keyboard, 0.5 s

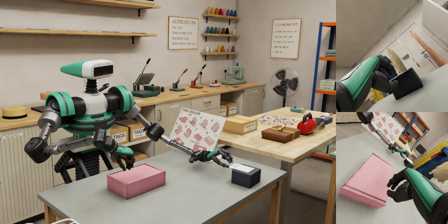R -189 579 1453, 14 98 12, 77 -19 61, 5, tips 15 37 124, 24 57 126, 6 57 125, -10 40 66, -21 39 60. L 340 646 1701, 69 42 -60, -31 91 28, 20, tips 15 -29 124, 24 -64 126, 6 -64 126, -10 -40 66, -22 -39 59. Base. Camera 726, 0 21 98, 100 -1 0

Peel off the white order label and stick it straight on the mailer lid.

L> d15 f1 s13 x18 thumb 0 -6 0 index 0 10 0 middle 0 10 0
